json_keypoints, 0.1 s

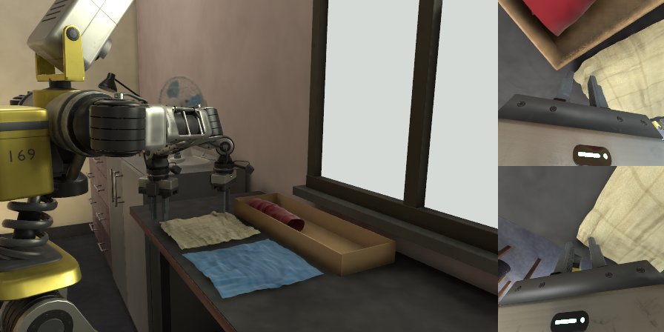R 369 160 31, 0 0 -100, 47 -88 0, 28. L 578 96 30, 0 0 -100, -88 -47 0, 28. Base. Camera -297 -887 414, 70 69 -18, 71 -71 1
{"right": {"points": [369.0, 160.4, 150.6, 357.9, 181.5, 30.6, 380.3, 139.0, 30.6]}, "left": {"points": [578.3, 96.0, 150.2, 556.9, 85.0, 30.2, 599.2, 107.6, 30.2]}, "base": [0.0, 0.0, 0.000]}

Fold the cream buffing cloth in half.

{"right": {"points": [365.7, 150.1, 177.1, 355.5, 173.4, 57.1, 376.0, 126.6, 57.1]}, "left": {"points": [576.0, 86.9, 180.7, 554.2, 73.5, 60.7, 597.2, 100.7, 60.7]}}
